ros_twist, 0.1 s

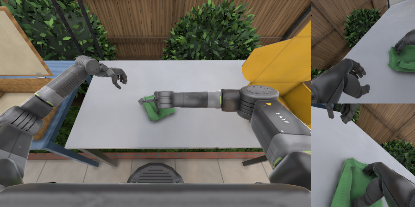R 482 -9 23, 1 3 -100, 99 11 1, 88, tips 15 -4 124, 21 99 125, 4 99 125, -13 99 121, -28 98 106. L 569 197 106, -7 -12 -99, -87 49 0, 29, tips 15 -25 125, 21 -69 125, 4 -69 126, -12 -69 122, -27 -71 109. Base. Head 0 54. Camera 73 2 632, 57 0 -82, 0 -100 0

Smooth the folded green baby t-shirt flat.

right_twist: {linear: {x: -0.018, y: -0.027, z: 0.000}, angular: {x: 0.03, y: 0.00, z: 0.56}}
right_gripper: {position: 0.088}
right_thumb: {thumb_x: 0.000, thumb_y: 0.000, thumb_z: 0.000}
right_index: {index_x: 0.000, index_y: 0.000, index_z: 0.000}
right_middle: {middle_x: 0.000, middle_y: 0.000, middle_z: 0.000}
right_ring: {ring_x: 0.000, ring_y: 0.000, ring_z: 0.000}
right_little: {little_x: 0.000, little_y: 0.000, little_z: 0.000}
left_twist: {linear: {x: 0.000, y: 0.000, z: 0.000}, angular: {x: 0.00, y: 0.00, z: 0.00}}
left_gripper: {position: 0.029}
left_thumb: {thumb_x: 0.000, thumb_y: 0.000, thumb_z: 0.000}
left_index: {index_x: 0.000, index_y: 0.000, index_z: 0.000}
left_middle: {middle_x: 0.000, middle_y: 0.000, middle_z: 0.000}
left_ring: {ring_x: 0.000, ring_y: 0.000, ring_z: 0.000}
left_little: {little_x: 0.000, little_y: 0.000, little_z: 0.000}
cmd_vel: {linear: {x: 0.000, y: 0.000}, angular: {z: 0.00}}
head: {pan: 0.00, tilt: 0.00}
